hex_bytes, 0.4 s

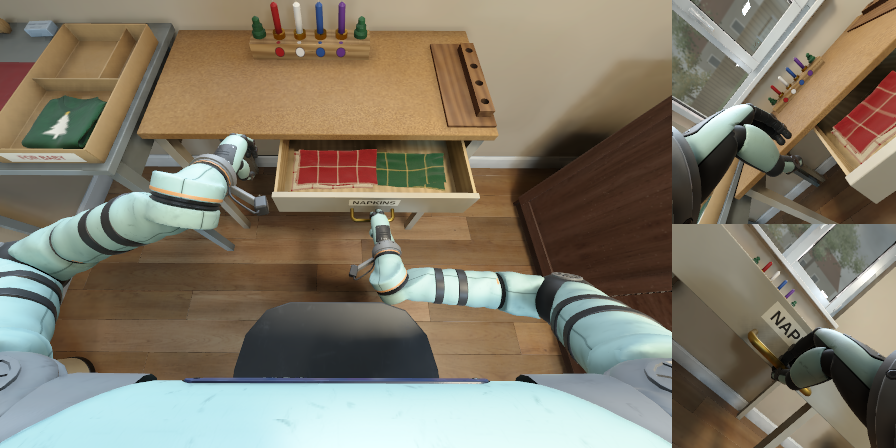R 101 593 253, -1 82 57, -1 -57 82, 0, tips 13 35 103, 17 41 103, 4 38 103. L -169 393 288, 0 94 34, -2 34 -94, 27, tips 13 -19 104, 18 -59 105, 3 -59 105. Base. Head 0 55. Camera 1256, 0 93 37, 100 0 0

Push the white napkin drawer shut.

7FB94D8EB800800800FFF800800800800800800800800800800800800800800800AA1800800800800800800800800800800800800800800
